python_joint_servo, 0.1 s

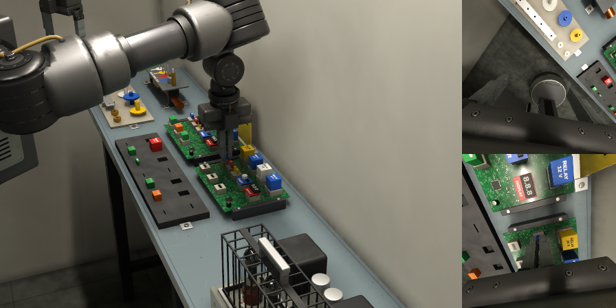R joints 99 23 -120 85 -64 11 -87, 582 -232 907, 0 0 -100, 86 -52 0, 4. L joints 122 28 -123 92 -72 28 151, 564 267 1086, 0 0 -100, 0 -100 0, 110. Torso joints 756. Base. Camera -451 -1056 1619, 69 54 -48, 61 -79 -2
right.servo_j([1.735, 0.406, -2.103, 1.479, -1.117, 0.190, -1.520])
right.gripper.move(0.004)
left.servo_j([2.133, 0.481, -2.149, 1.612, -1.256, 0.480, 2.633])
left.gripper.move(0.110)
torso.move(0.756)
base.move(0.000, 0.000, 0.000)

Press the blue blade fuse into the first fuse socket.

right.servo_j([1.709, 0.398, -2.113, 1.456, -1.100, 0.185, -1.530])
right.gripper.move(0.000)
left.servo_j([2.129, 0.475, -2.152, 1.599, -1.255, 0.484, 2.627])
